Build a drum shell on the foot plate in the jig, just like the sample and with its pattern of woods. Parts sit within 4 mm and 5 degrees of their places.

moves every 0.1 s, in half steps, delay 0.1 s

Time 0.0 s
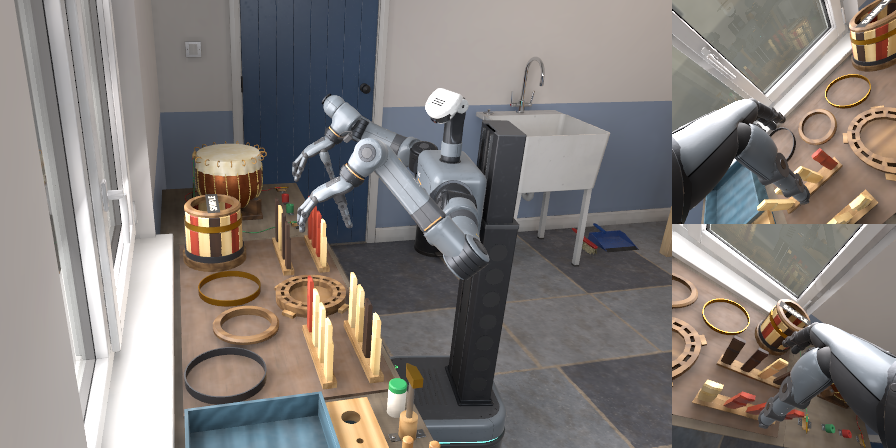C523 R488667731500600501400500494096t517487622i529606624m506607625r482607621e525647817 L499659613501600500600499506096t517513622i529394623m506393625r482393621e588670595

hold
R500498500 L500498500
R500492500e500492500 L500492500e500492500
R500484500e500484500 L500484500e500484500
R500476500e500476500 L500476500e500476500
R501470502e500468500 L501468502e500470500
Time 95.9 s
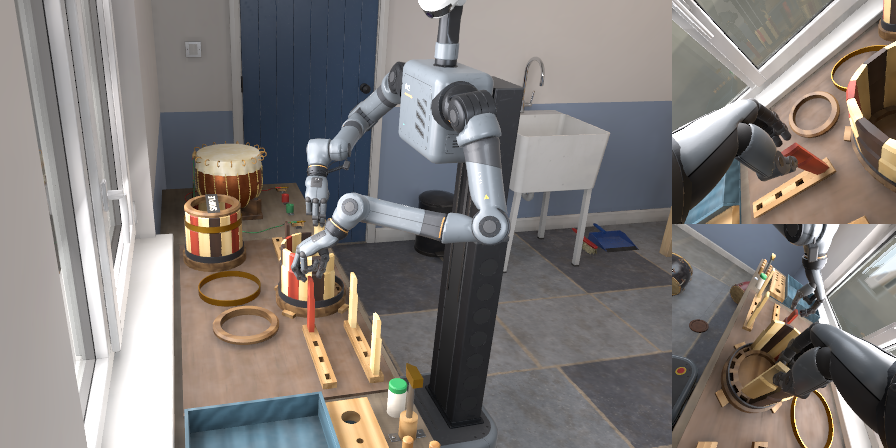C523 R494686683499600496494496400005t518537623i525559624m506558624r486543557e529630790 L490696616500600501598500522026t517474623i525432625m506432624r487460567e602652601

L500500500
R500500500 Lt500499500i500502500m500501500
R496502500502500499500 L498506501498500501500t500496500m500502500
R493506499504498498500 L500512500t500498500
R490512498 L499520498t500497499i500502499m500502499
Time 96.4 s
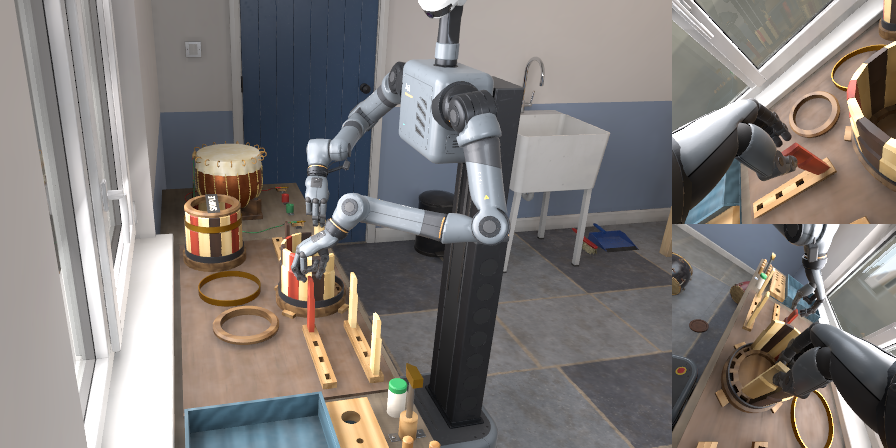C523 R493687683499600497494497400005t519537623i525559624m506558624r486543557e528630790 L490697616500600500598500522022t517472623i525433625m506433624r487460567e602652602

R490518498502500499500t504534482m500483490 L499526498t501487497i499507498m500506498r500500498
R496520500 L500520500t500497500i500504500m500504500r500500501
R498518501502500499500 L500510500m500503501r500500501
R501514502 Lt499506501i500496501m500503501r500500501
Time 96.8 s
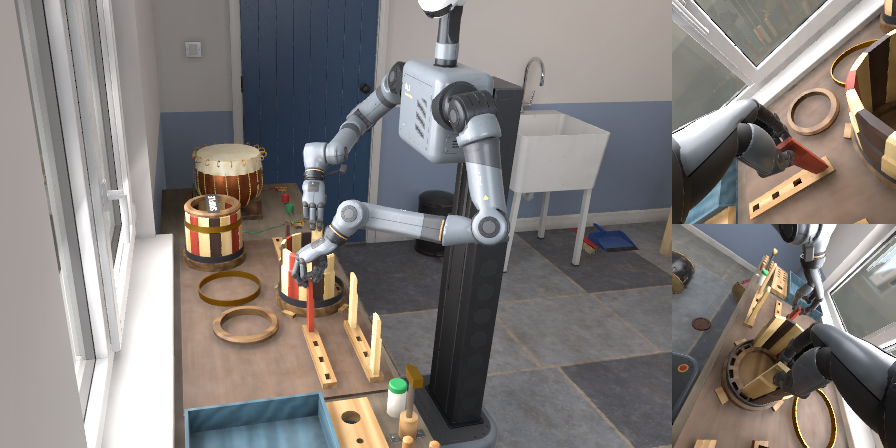C523 R492690683500600499494499400005t518537623i525559624m506558624r486543557e528632788 L490701616500600500598500522012t517466622i525438624m506438624r487460566e602652602

R500510500 Lm500504501
R501506502 L500500500m500505500
R502504504 Lt500502501m500505500
R500502504 Lm500506500
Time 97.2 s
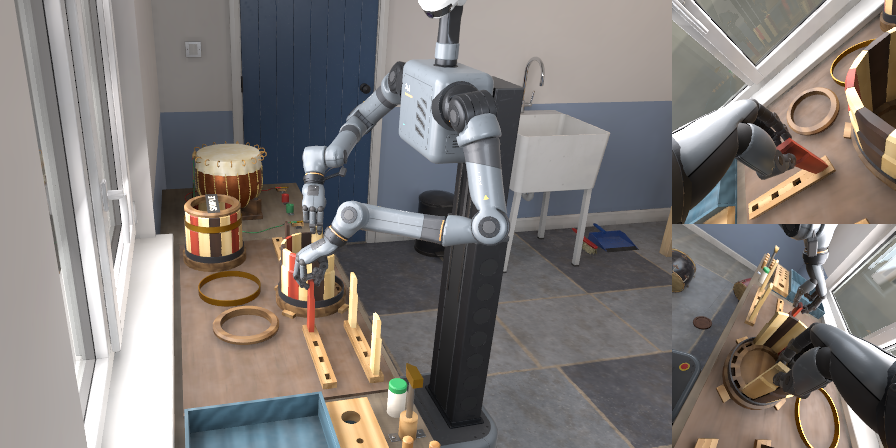C523 R492693683500600499495499400005t518537623i525559624m506558624r486543557e528632788 L490701616500600500598500522016t517471623i525434625m506443625r487460567e602652602

R500502504 Lm500505500
R499506503 Lt501485496i499507498m500506497r500500499
R501510502 Lt503471490i499514496m500511493r500500497
R500514500 Lt505462482i499518493m500516489
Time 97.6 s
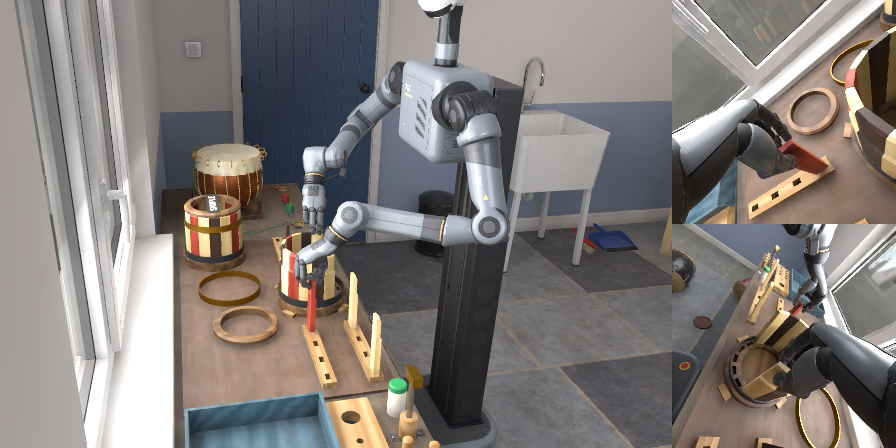C523 R492694684500600499494499400005t518537623i525559624m506558624r486543557e528632788 L490701616500600500598500522007t517467623i525441623m506445625r487460566e602652602

R501518497 Lt505467484i499513495m500520487r500500497
R501518497 Lt505467484i499513495m500521487r500500497
R500514500 Lr500500497
Lr500500497
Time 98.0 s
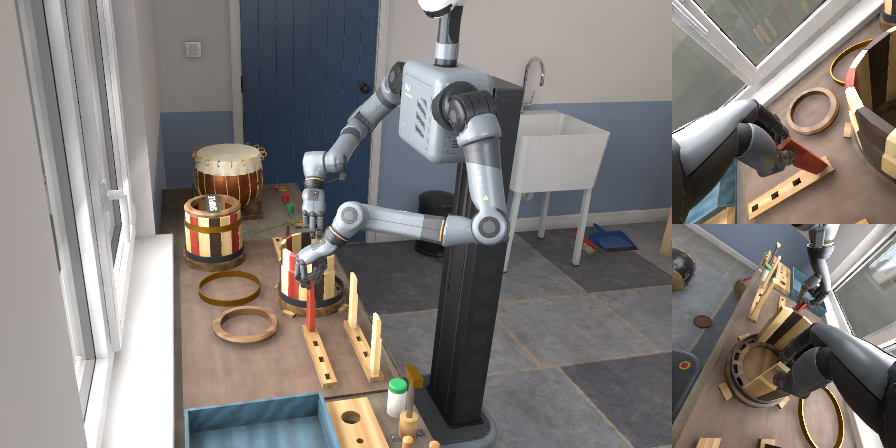C523 R492698684500600499494499400005t518537623i525559624m506558624r486543557e529633787 L490701616500600500598500522005t517466623i524443623m506445625r487460562e602652602

hold
Rt504533483 Lr500499497
hold
Rt503526488i499486494m500487493
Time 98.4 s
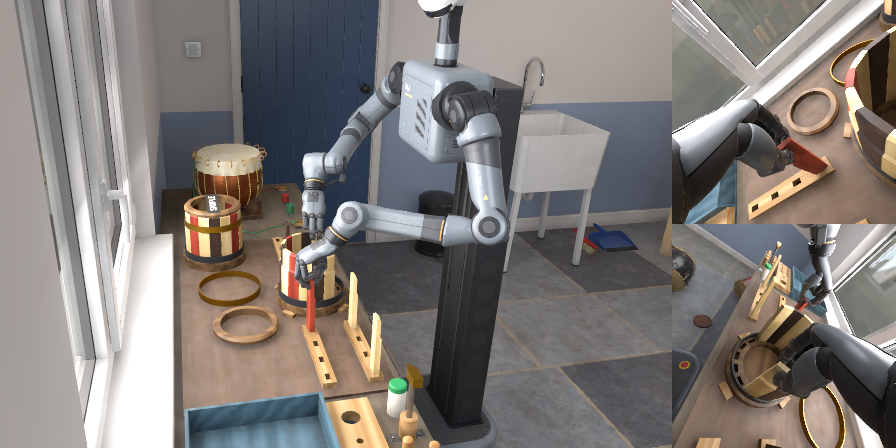C523 R492698684500600499494499400005t518537623i525559624m506558624r486543557e529633787 L490701616500600500598500522005t517466623i524443623m506445625r487459559e602652602

Rt501509497i500495498m500495498 Lr500499498
Rt500499500i500501500m500501500
Rt500499500i500501500m500501500
Rt500499500i500502500m500502500
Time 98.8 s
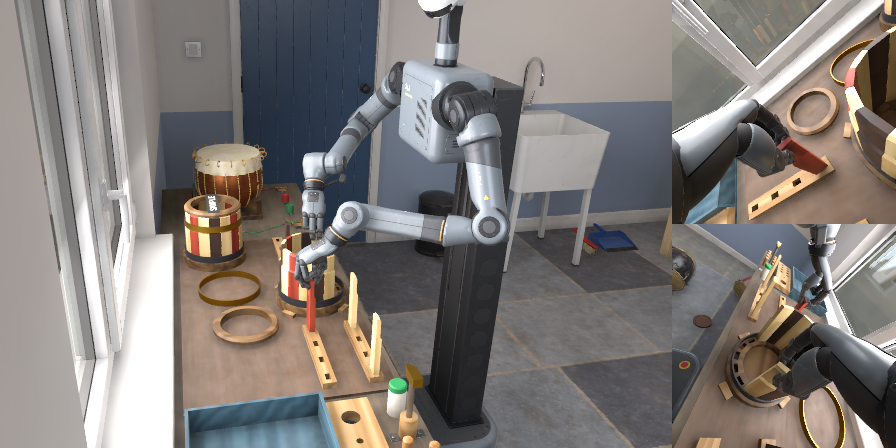C523 R492698684500600499494499400010t518534623i525561624m506560624r486543557e529633787 L490701616500600500598500522005t517466623i524443623m506445625r487458556e602652602

Rt500499500i500502500m500502500
Rt500494500i501506500m500505500r500499501
Rt499491500i501507500m500507500r500499505
Rt499493500i500505500r500498506
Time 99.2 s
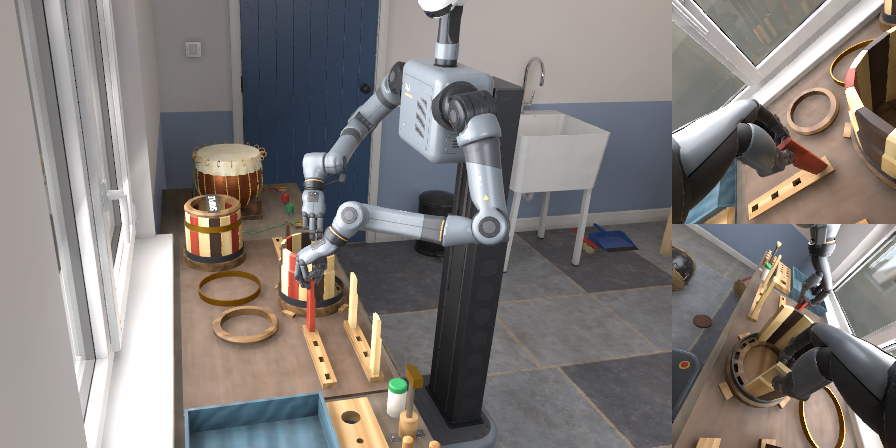C523 R492698684500600499494499400023t517527623i525567624m506566624r487542560e529633787 L490701616500600500598500522005t517466623i524443623m506445625r487458556e602652602

Rr500498506
Rr500499505
hold
Rr500500502 L501496502
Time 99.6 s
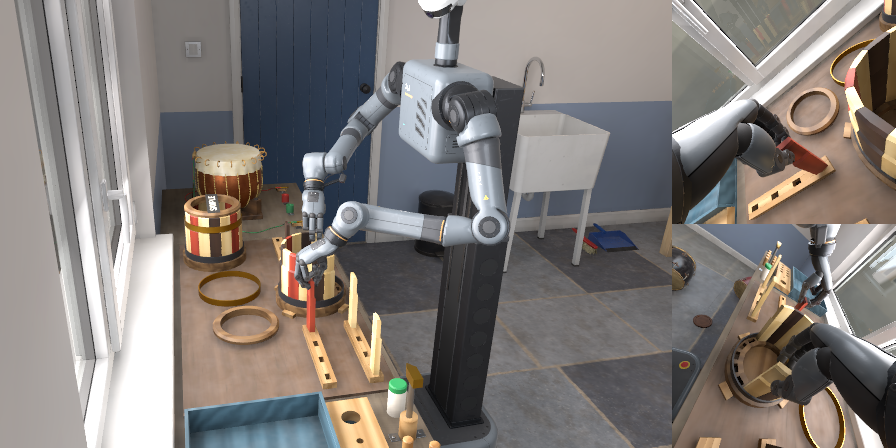C523 R492698684500600499494499400026t517525623i525568624m506568624r487540566e529633787 L490701616500600500598500522005t517466623i524443623m506445625r487458556e602652602

L501484502
L500468500
R502488499 L502446499
R503474501 L504430505500502500500
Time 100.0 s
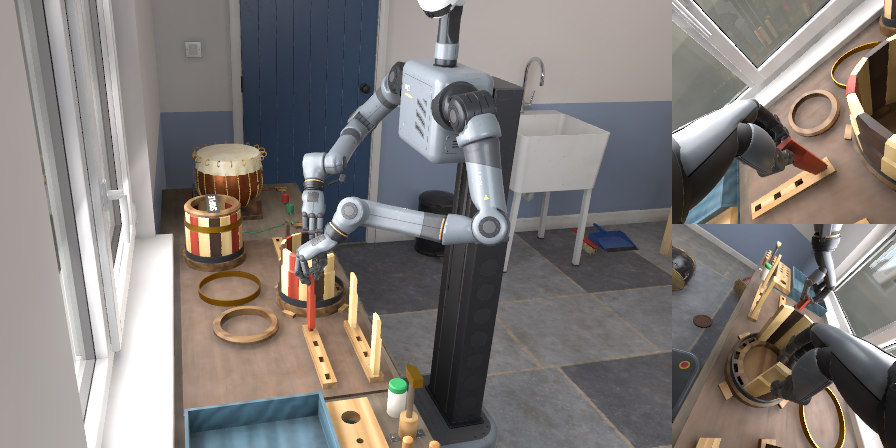C523 R492697684500600499494499400026t517525623i525568624m506568624r487540566e529633787 L490695616499600500598501522005t517466623i525442623m506445625r487458556e602652601

R502458504500502500500 L516442517500514500500
R499452507500506500500 L527466530500526500500
R499464524500518500500 L545486546500540500500t504468485m500521487r500499500
R502484542500532500500 L561494563500552500500
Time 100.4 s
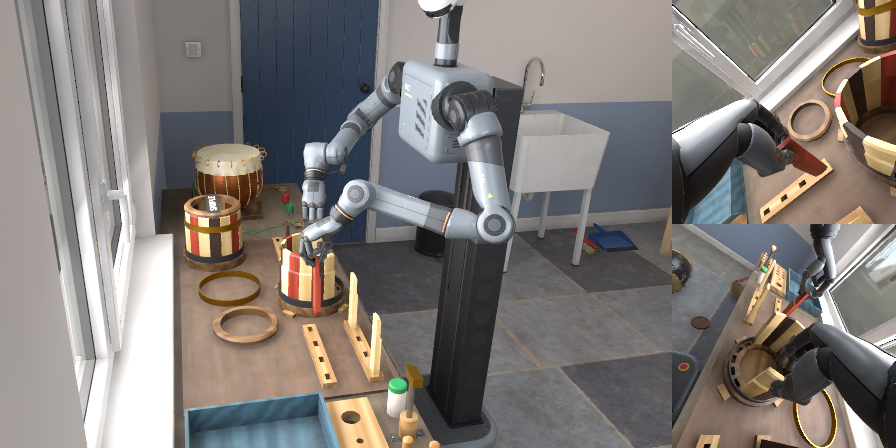C523 R492688686500600499488499401026t517525623i525568624m506568624r487540566e530630791 L496686622499600500600501503005t517466623i525442623m506445625r486458556e607648597

R502494562500548500500 L574498580500558500500
R502498577500560500500 L578500595501560502500
R502500584501564502500e614500530 L562502602503558501500
R500502584501566502500e621506515 L537504599502554499500
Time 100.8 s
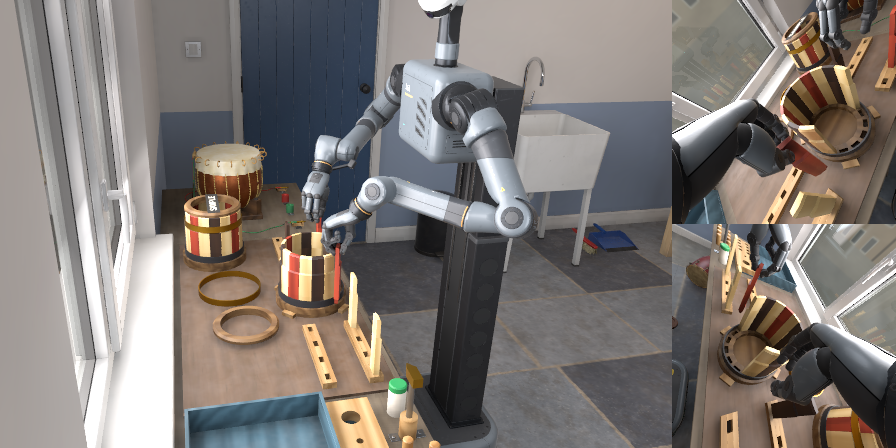C523 R492687704500600498444499417026t517525623i525568624m506568624r487540566e550628799 L512686644498600501590502456005t517466623i525442623m506445625r486457556e614641590

R498504585502568499500 L503504581502540499500
R498506583502566499500 L479506559502526499500
R500516582503564501500 L476506536502514499500
R501526580503562501500 L483504516
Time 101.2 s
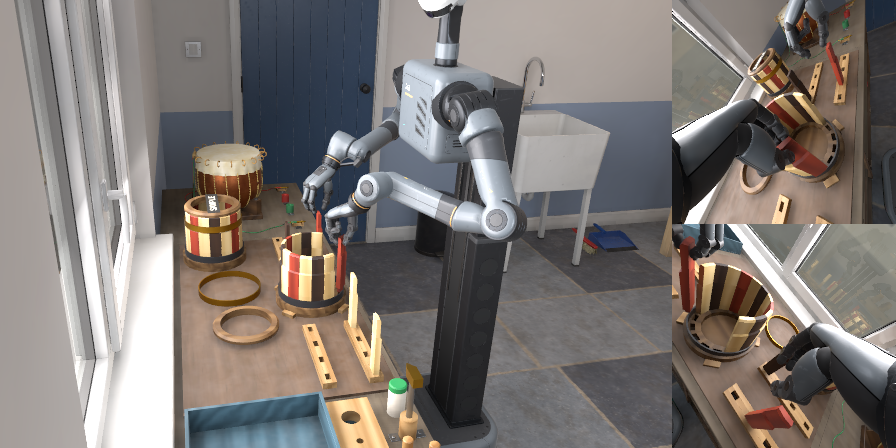C523 R492690722500600499412499453026t517525623i525568624m506568624r487540566e574630798 L509688655499600501581502441005t517466623i525442623m506445625r486457556e604644589

R503530566503550501500 L492500506
R504528546503536501500
R502520525502522499500
R497508508
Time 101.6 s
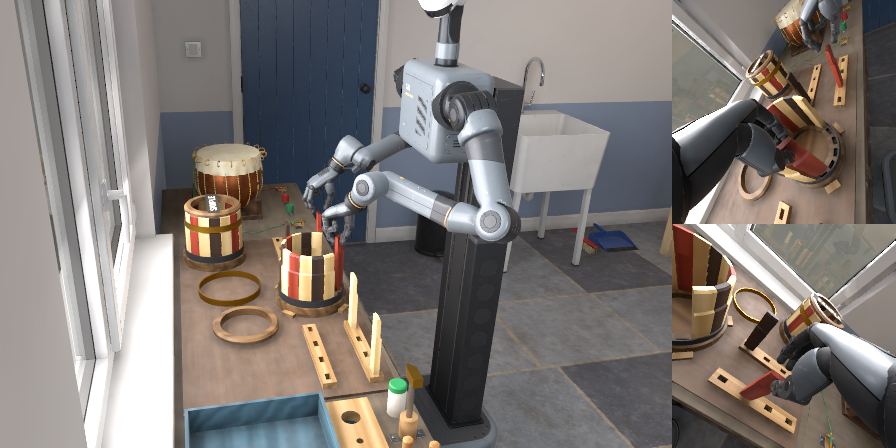C523 R492694731500600499403500475026t517525623i525568624m506568624r487540566e587633791 L509687655498600501581502441005t517466623i525442623m506445625r486457556e602645590

hold
R500502500
hold
hold
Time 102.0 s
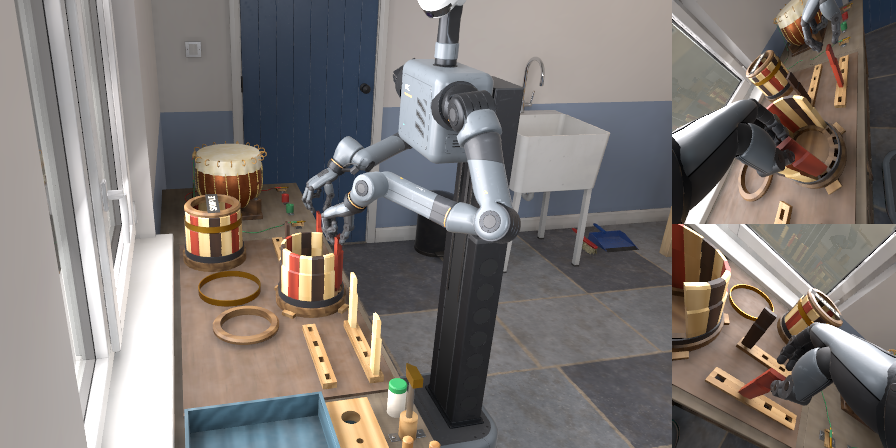C523 R492695731500600500403500475026t517525623i525568624m506568624r487540566e587633791 L509687655499600501581502441005t517466623i525442623m506445625r486457556e602645590

R500506500t500502500i500499500m500499500 L496502495502504499500
R500512500500502500500t500504500m500498500 L491506493504510498500t504469485i499514494
R498520501t501516496i499493498m500493497r500500498 L489512489504512498500
R500526500t500503500i500497500m500496500r500500501 L489516489504510498500
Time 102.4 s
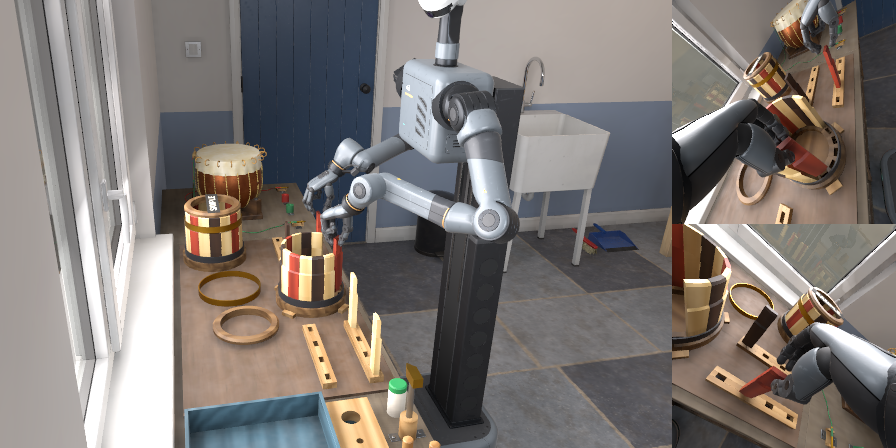C523 R492698731500600500403500476012t517535622i525564623m506563623r487540565e587634790 L507690654500600504577503436005t517466623i525442623m506446625r486457556e600643587

R500520500t500501501i500498501m500497501r500500501 L493518494502506499500
R500510500i500497501m500498502 L499516498
R500504500t500501501m500496501 L503514501
Rt500504500i500495500m500495500 L502512499
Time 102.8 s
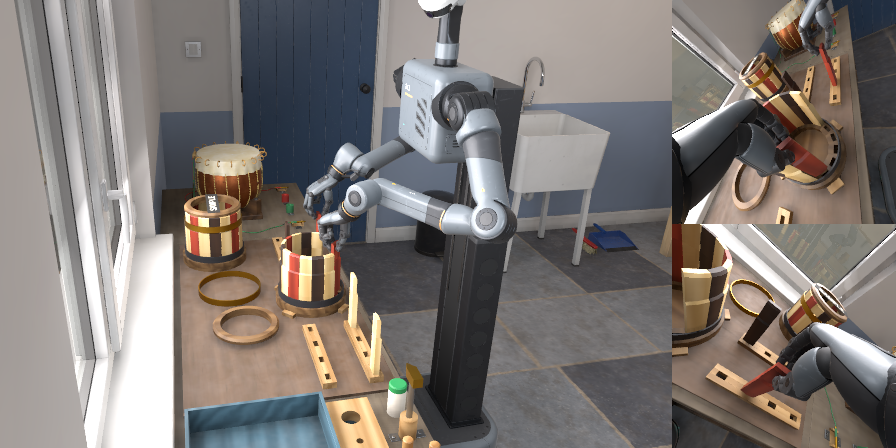C523 R492700731500600500403500476011t517533624i525561624m506560625r487540567e587635789 L507693653500600504576503435005t517466623i525442623m506446625r486457556e599643586

R500500500t500505500i500496500m500494499
Rt499500500i500495500m500499499 L503502497
Rt501513496i500494498m500494497r500500499 L503502497
Rt503528488i499488495m500488494r500500497 L504502498
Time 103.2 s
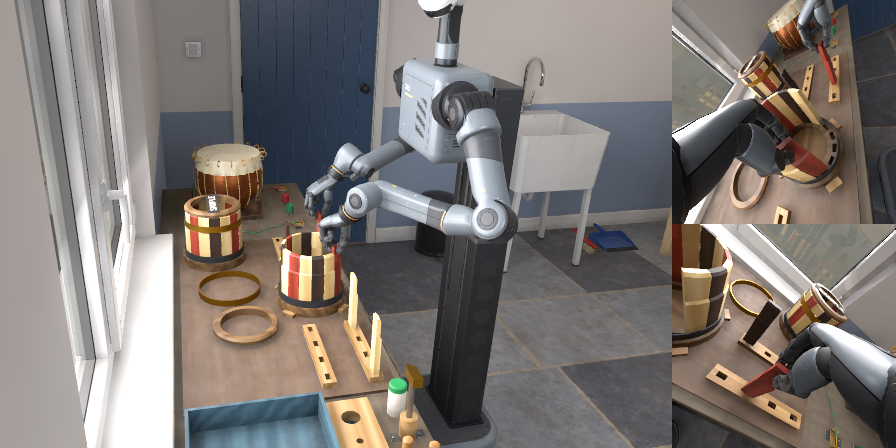C523 R492700731500600500403500476008t516533624i525558625m506558624r487540567e587635789 L507694653500600504576503435005t517466623i525442623m506446625r486457556e600642586

Rt506538480i499484492m500482490 L502506499
Rt506536481i499483492m500483491r500500497 L502510499
Ri499482492m500482491r500500497 L500516500
Rr500500497 L498518501
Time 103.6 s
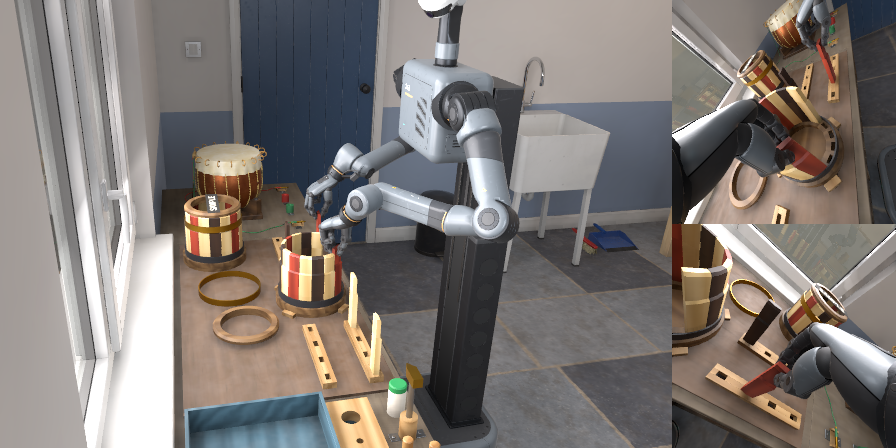C523 R492700731500600500403500476005t517536623i525559624m506558624r487540562e587635789 L507697653500600504576503435005t517466623i525442623m506446625r486457556e600643587

Rr500500497 L498516501
L500514500
Rr500501497
Lt503469486
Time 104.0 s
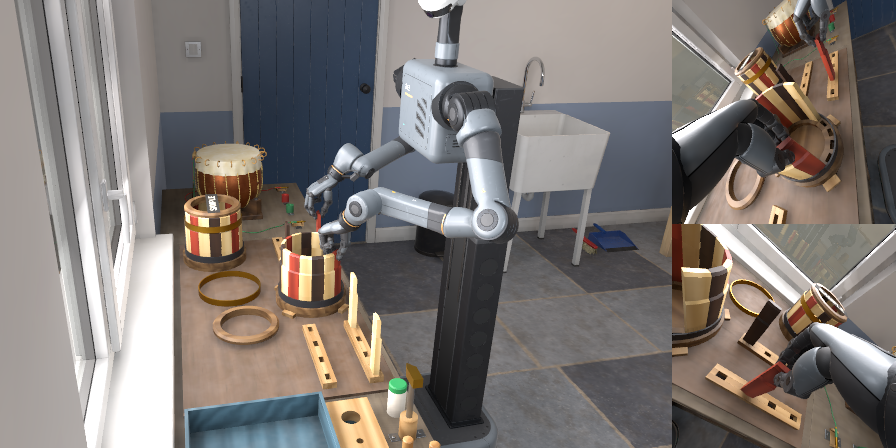C523 R492700731500600500403500476005t517536623i525559624m506558624r487541559e587635789 L507699653500600504576503435005t517466623i525442623m506445625r486457556e600643587

hold
Rr500501499
hold
Lt502476491i499511495m500516491
Lt500492498i500504499m500506498
Lt500501500i500499500m500499500
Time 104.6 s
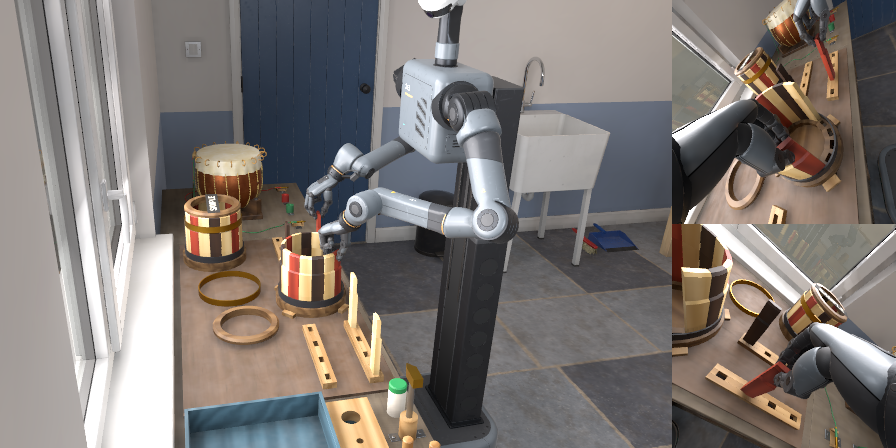C523 R492700731500600500403500476005t517536623i525559624m506558624r487542557e587635789 L507699653500600504576503435007t517467623i525442623m506445625r486457556e600643587

Li500498500m500499500
Lt500501499i500498500m500498499
Lt500501499i500498500m500498499
Lt500505500i501494501m500493500r500501502
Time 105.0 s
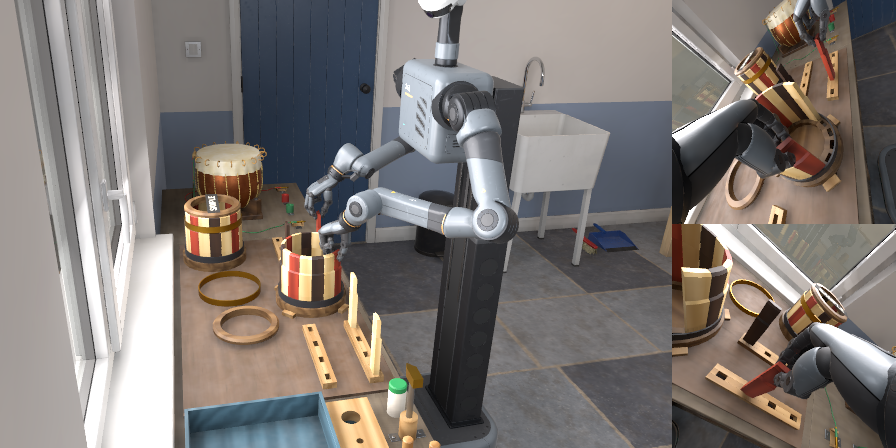C523 R492700731500600500403500476005t517536623i525559624m506558624r487542557e587635789 L507699653500600504576503435012t517469622i525439623m506442624r486457556e600643587

Lt500507501i501491501m500489500r500501505
Lt500505501r500501505
Lr500501505
Li500500501r500501505
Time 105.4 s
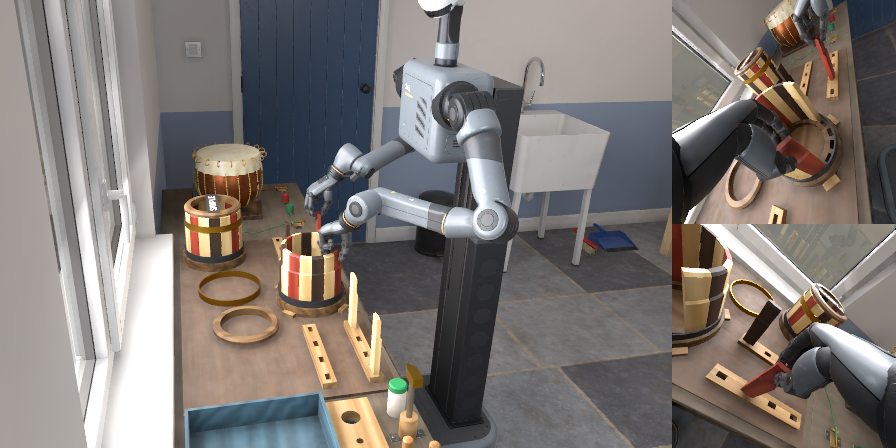C523 R492700731500600500403500476005t517536623i525559624m506558624r487542557e587635789 L507699653500600504576503435027t517475623i526431624m506432624r487459563e600643587

Lr500501504
Lr500501503
hold
R502498499 L500498500
R502486499 L500488500
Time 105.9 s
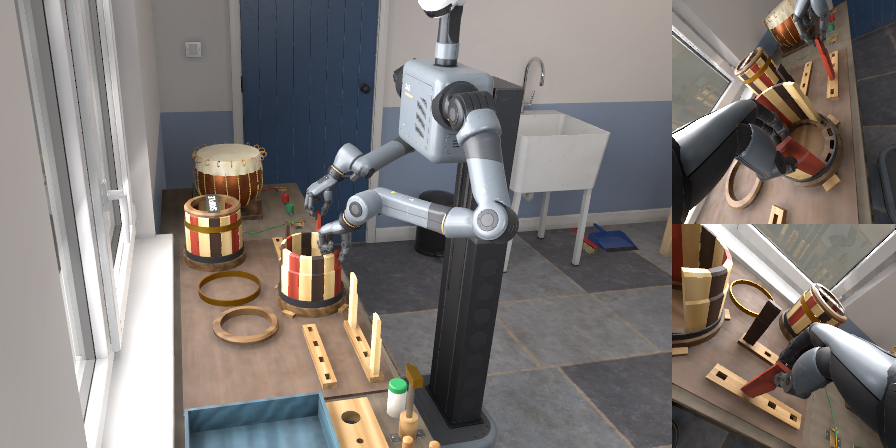C523 R492700731500600500403500476005t517536623i525559624m506558624r487542557e587635789 L507699653500600504576503435027t517475624i525432625m506432624r487460566e600643587

R500472500 L500474500
R500450500 L503458497
R502436495500498500500 L504450490500496500500
R506442482500488500500 L510464468500488500500
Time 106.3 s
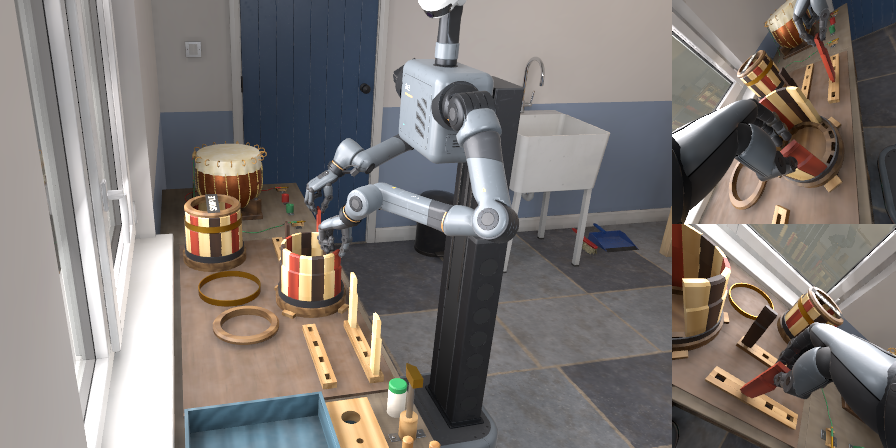C523 R492692731499600499403499476005t517537623i525559624m506558625r487542557e587633791 L507692652500600504576503435027t517475624i525432625m506432624r487460567e601641585

R511462465500476500500 L519484442498482501500
R516480439501462502500 L529494412498472501500
R521494415501450502500 L534500393497466499500
R526500396498444501500 L536500383499462498500
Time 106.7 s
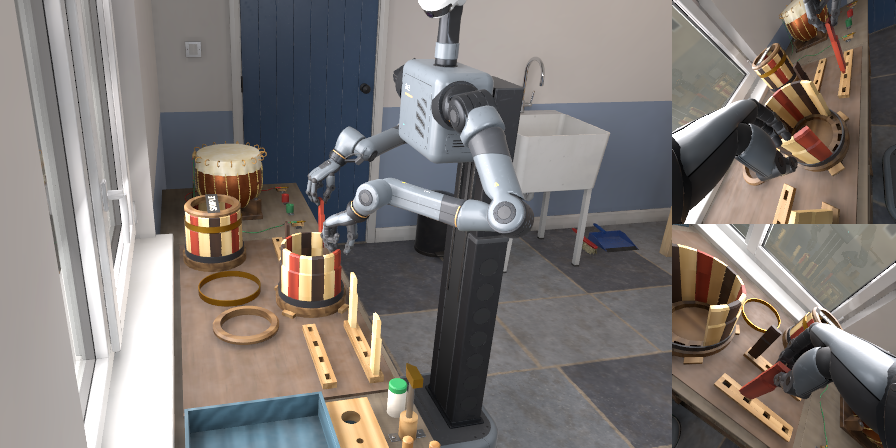C523 R495685718498600500413499451005t517537623i525559624m506558625r487542557e578631796 L513689634499600503588502452027t517475624i525432625m506432624r487460567e614633582

R532500383498442501500 L535500381499460498500
R533500380498442501500 L537500381497462499500
R530502386498444501500 L537500381496462500500
R520502401497454499500 L537500381497460499500
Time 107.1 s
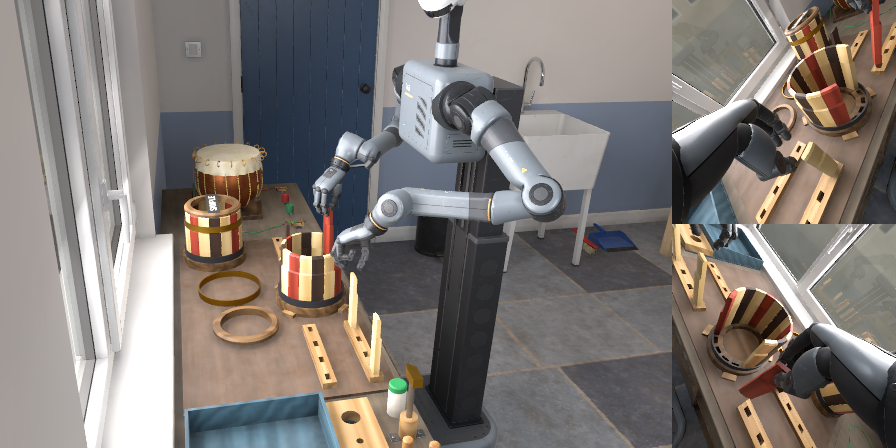C523 R502686693497600499441498419005t517537623i525559624m506558625r487542557e560638792 L521689608499600502598501480027t517475624i525432625m506432624r487460567e630621583

R506502420497466499500 L536502383497460499500e548478528
R496502443497480499500 L535510381497460499500e540490529
R490502465 L537520385497462499500e529500527
R493500483 L532528400497468499500
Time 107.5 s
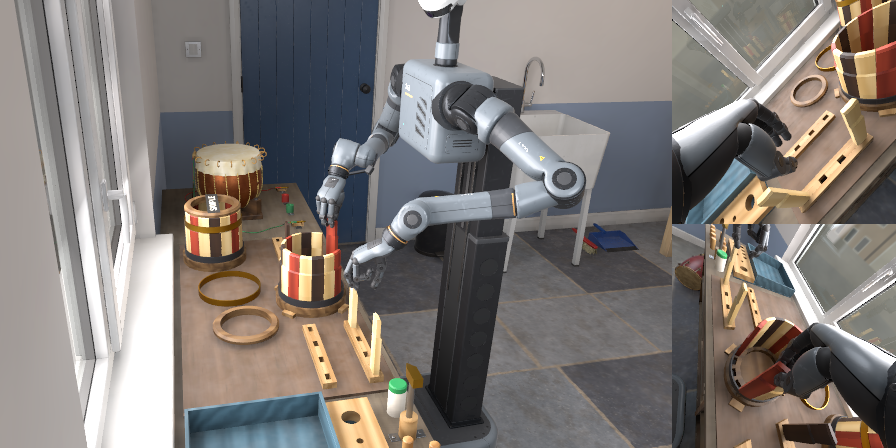C523 R502686680498600498456497410005t517537623i525559624m506558625r487542557e548644785 L528691583499600501600500509027t517475624i525432625m506432624r487460567e639618588

R498500494500500500500 L525532420497474499500
Rt507534482i498481491r500501499 L516524450500482500500
L508512477500492500500
L501504493
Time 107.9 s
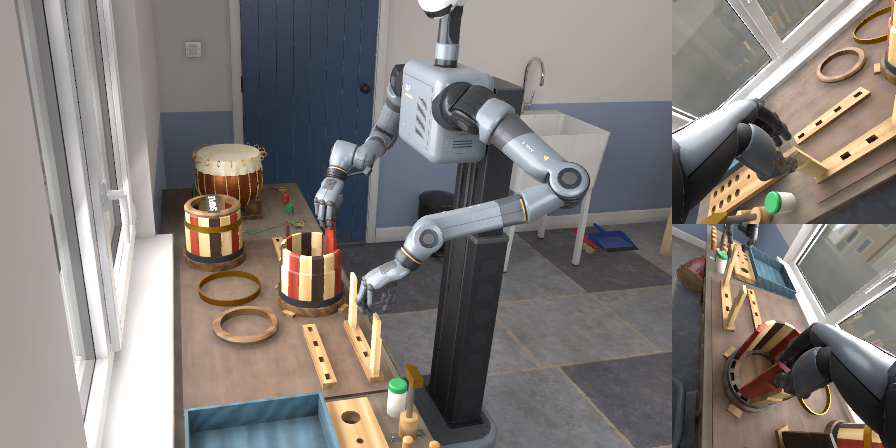C523 R502686679498600498456497410005t517536623i525559624m506557624r486543556e548644784 L532696571500600501598500522027t517475624i525432625m506432624r487460567e640620590

hold
L500500500
hold
Lt500498500i500502500m500502500
R496502502498496501500 L500506500500498500500t500496499i500503499
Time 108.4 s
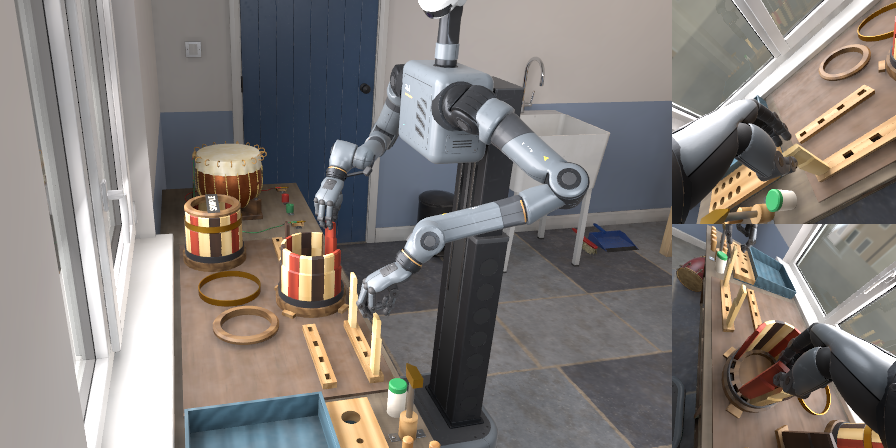C523 R502686679498600498456497410005t518536623i525559624m506557624r486543556e548644784 L532696570500600501598500522026t517475624i525432625m506432624r487460567e640620590

R491506504499494503500 L500514500t500498500i500503500
R488512507499494503500 L500522500t500497500i500503500m500501500
R488516507499494503500 L502526499t501488497i499506498m500506498r500500498
R493518503 L502522499t500497500i500504500m500505500r500500501
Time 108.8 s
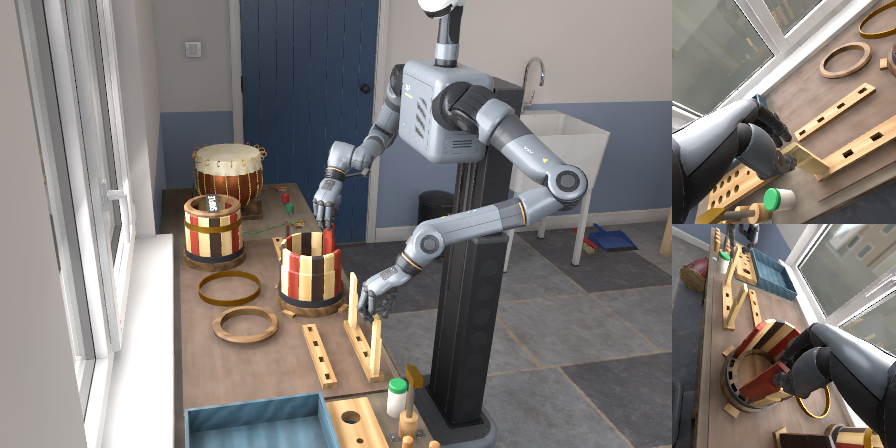C523 R500688680497600497459496409005t518536623i525559624m506557624r486543556e546642786 L532700570500600501597500523020t517471623i525436625m506434624r487460567e639622591

R500518500500498500500 L500512500t500499501i500503501r500500501
R502516499 Lt500506502i500497501m500503501
R500512500 Lm500504501
R501506502 Lt500503500m500505500
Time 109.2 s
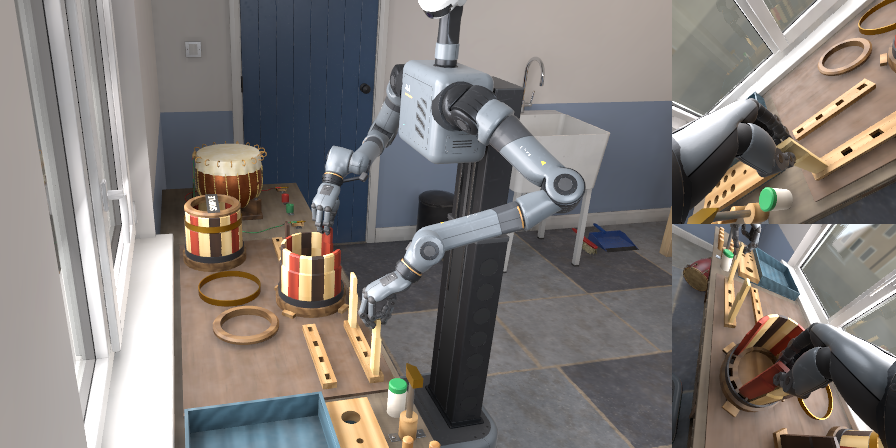C523 R499692680497600497461496408005t518536623i525559624m506557624r486543556e547643786 L532702570500600501597500523015t517470624i525437625m506440625r487460567e638623592

R502502504 Lm500505500
R502502506 Lm500506500
Rt505534483 Lm500505500
R501506502 Lt501484496i499508498m500506497r500500498
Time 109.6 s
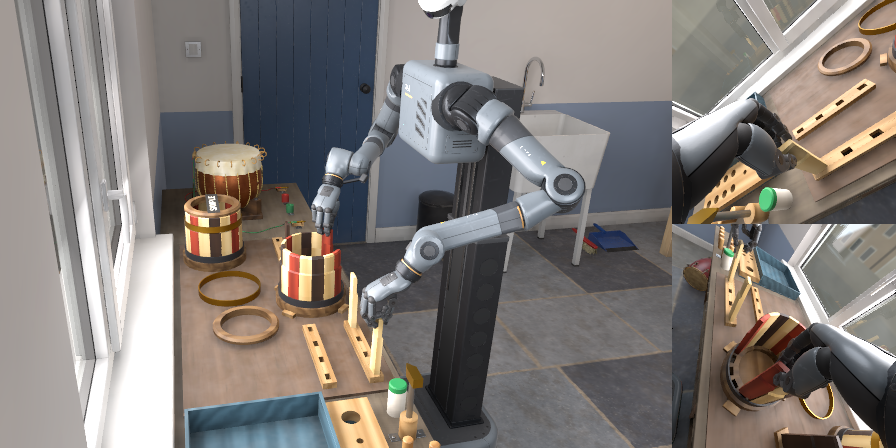C523 R500693681497600497461496408005t518536623i525559624m506557624r486543556e547642786 L532702570500600501597500523015t517472624i525436625m506446625r487460567e638623592

R501512502 Lt503470489i499515495m500511492r500500497
R500516500 Lt505462483i499518493m500516489r500500497
R500518500 Lt505467484m500519488r500500497
R502516499 Lt505467484i499514494m500520488r500500497
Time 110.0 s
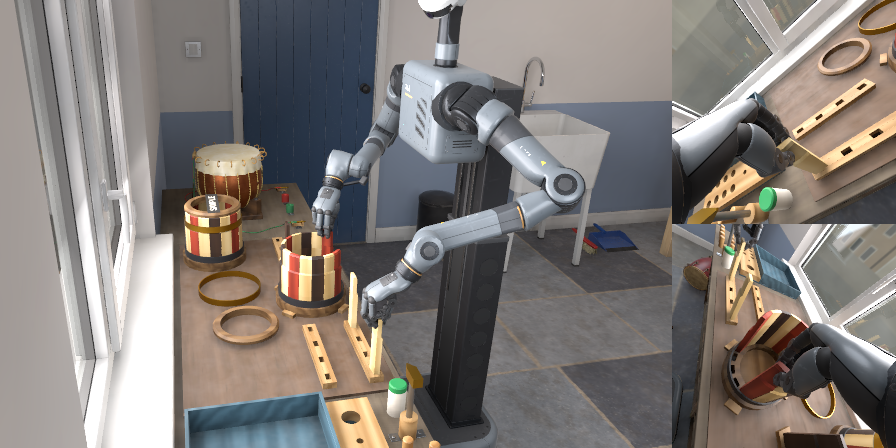C523 R499695681497600497461496408005t517536623i525559624m506557624r486543556e548643786 L532702570500600501597500523006t517466623i524443623m506445625r487460564e638623592

R502514499 Lr500500497
Lr500500497
hold
Lr500499497
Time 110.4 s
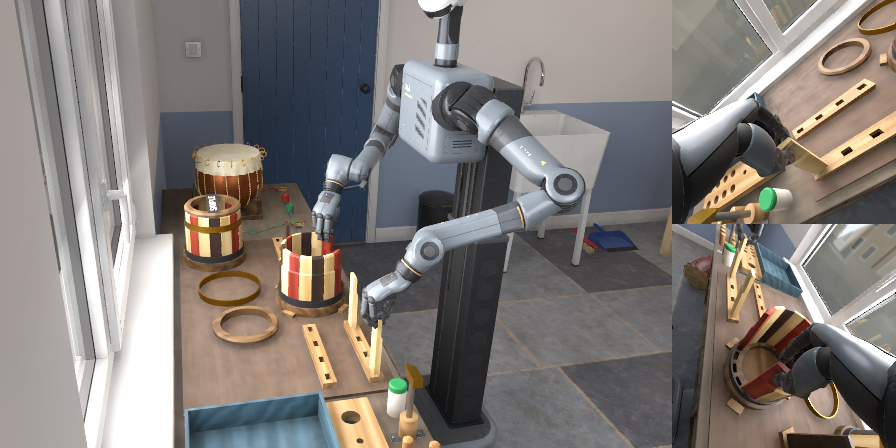C523 R500698681497600497461496408005t517536623i525559624m506557624r486543556e548643785 L532702570500600501597500523005t517465623i524443623m506445625r487460560e638623592

hold
R500500500t503527488i499485494m500487493 L500496500
Rt501509497i500495498m500495498 L500486500m500521488r500499499
Rt500499500i500501500m500501500 L501470502
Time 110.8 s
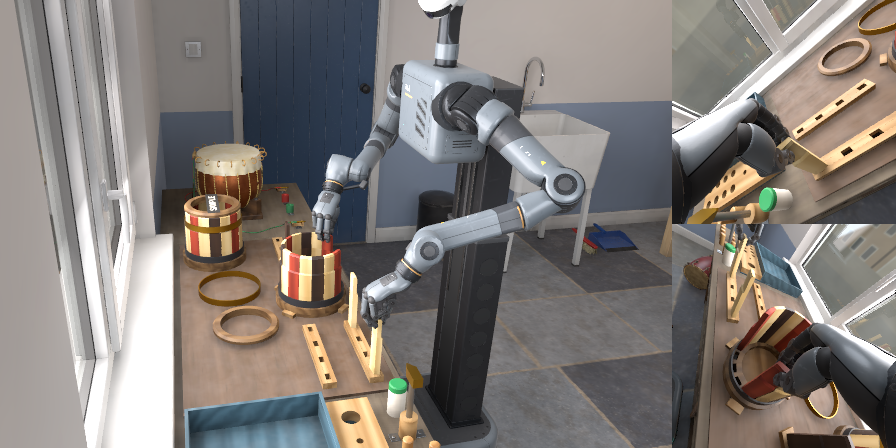C523 R500698681497600497461496408006t517536623i525560624m506558625r486543556e548643785 L532701570500600501597500523005t517465623i524443623m506445625r487459558e639623591

Rt500499500i500501500m500501500 L499448503
Rt500499500i500502500m500502500 L499430507
Rt500499500i500502500m500502500 L500442520499504498500
R500498500t500494500i501506500m500506500r500499502 L498464538499508498500
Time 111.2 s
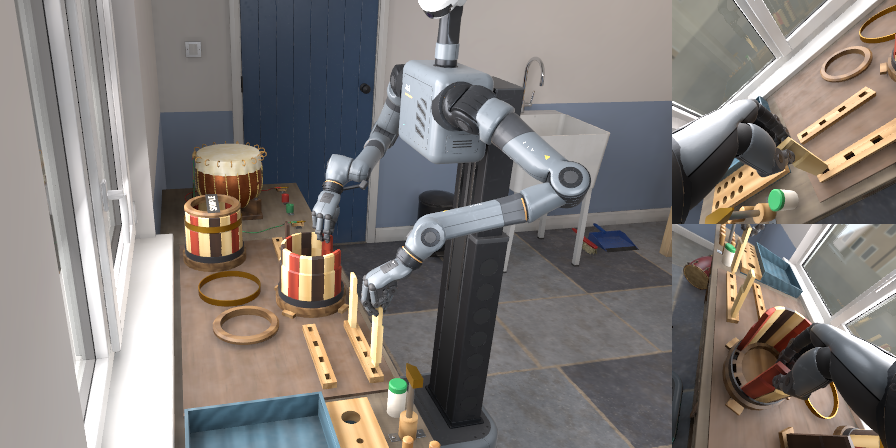C523 R500698681497600497461496408010t517534623i525562624m506560625r486543556e548643785 L532690571500600501597500523005t517466623i524442623m506445625r487458557e641617590

R500488500t500491500i501508500m500508500r500499505 L495484561500512500500
R498474501t500493500i501506500r500499505 L495498582500514500500
R497460503500502500500i500501500r500499505 L496502606500516500500
R492454508500506500500r500499505 L496500621501518502500
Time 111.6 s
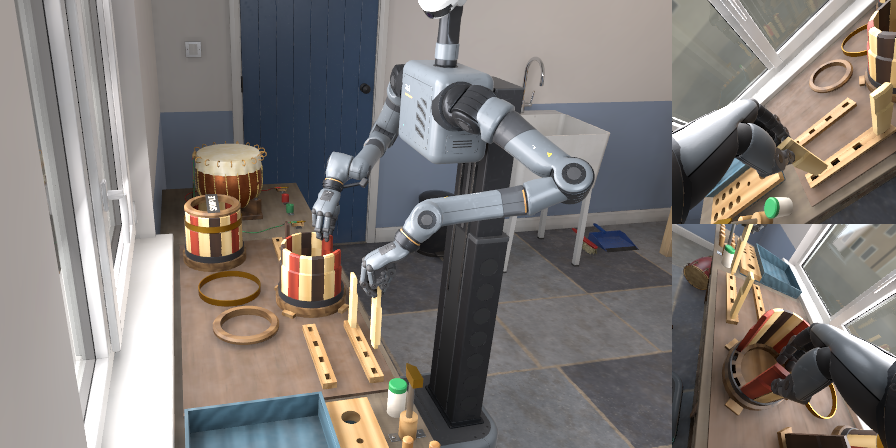C523 R499693681497600497460496408026t517526623i526569624m506568625r487541562e547642786 L531687589500600500599500512005t517466623i524442623m506445625r487458557e643619593

R477466518502518499500r500499504 L496500625501518502500
R459484532502534499500r500499503 L496502627500518500500
R442494543501548497500 L496502625502518499500e487526510
R427500554501558497500 L489502626503518501500e459506452
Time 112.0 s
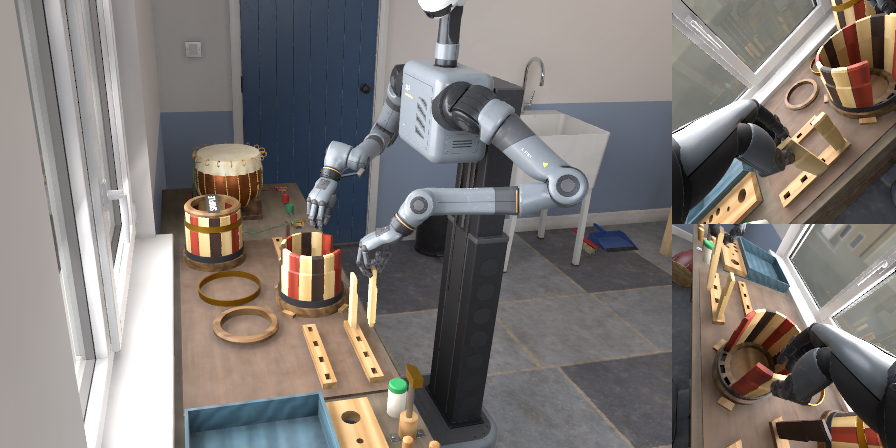C523 R491688688497600498440497420026t517525623i525568624m506568625r487540566e551643786 L530687617499600500600501499005t517466623i524442623m506445625r487458557e642626599

R419506560502564499500 L479504621503518501500e439526452
R419512560502566499500 L468504615502516499500e435562495
R426522557501562497500 L460502616502516499500e431582527
R435530553501554497500 L457500615501518502500
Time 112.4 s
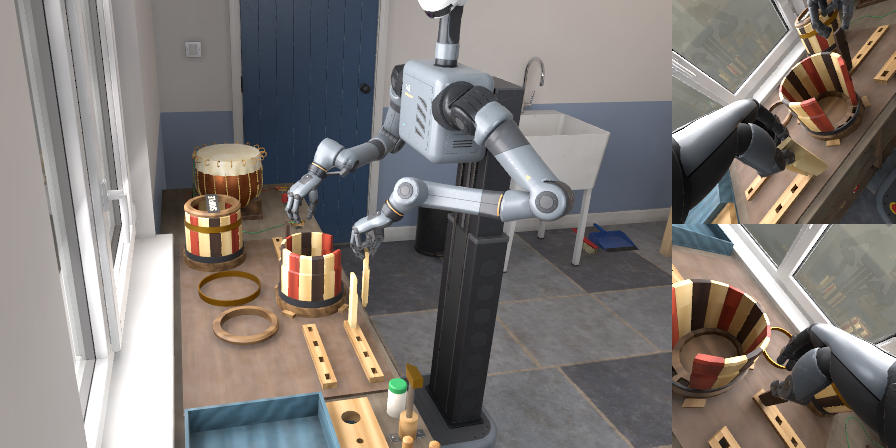C523 R474690700499600499410499457026t517525623i525568624m506568625r487540566e556648779 L524687643499600500599501486005t517466623i524442623m506445625r487458557e628637597

R453526539500538500500 L454500603501516502500
R472518520501522502500 L452500583502514499500
R488510507501510502500 L453500554502510499500t504468485i499515494r500499499
L460500529
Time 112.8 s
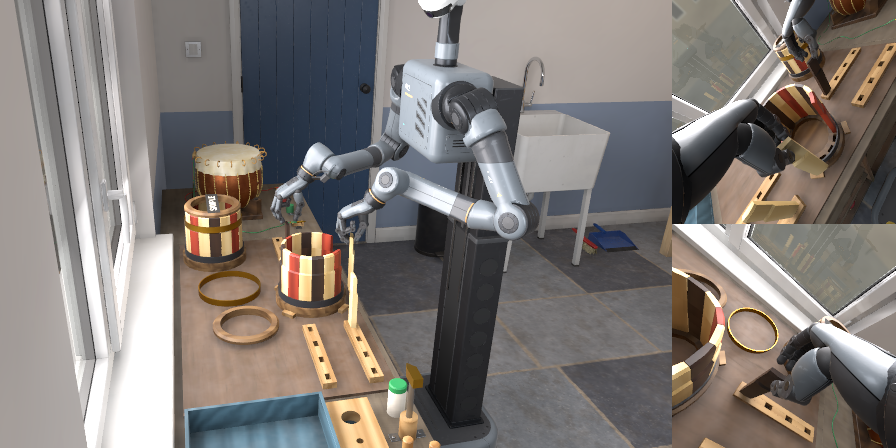C523 R467694706500600499403500475026t517525623i525568624m506568625r487540566e556651775 L515687660498600500597502476005t517466623i525442623m506445625r487458557e612650604

L475500513503502501500
L489498505
L496498502
hold
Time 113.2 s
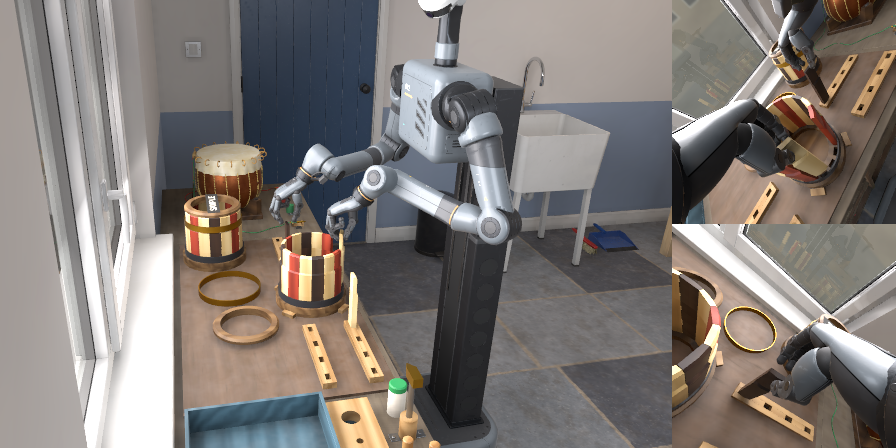C523 R467694706499600499403499475026t517525623i525568624m506568625r487540566e556651775 L511687663498600501597502475005t517466623i524442623m506445625r486457556e608652605

hold
R500506500t500502500i500499500m500498499 L498502494502504499500
R500512500501502497500t500505499i500498500m500497499 L494506490502506499500
R500520500t500501500i500499500m500498500 L493512488502508499500
